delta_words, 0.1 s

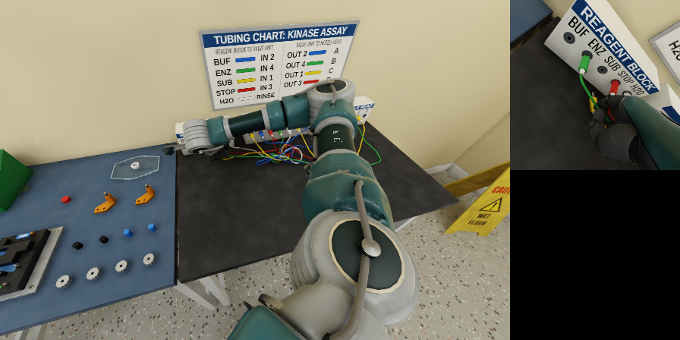R -126 498 471, 21 98 -4, -10 7 99, 0, tips 33 78 94, 29 110 121, 5 40 64, -10 37 59, -22 37 54. Base. Head -52 48. Camera 533, 0 75 67, 100 0 0

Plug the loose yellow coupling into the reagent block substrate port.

R right 5 down 1 near 2 tipaway 0t500500501i500500500m500500500r500500501l500500500 B500500500 E501500
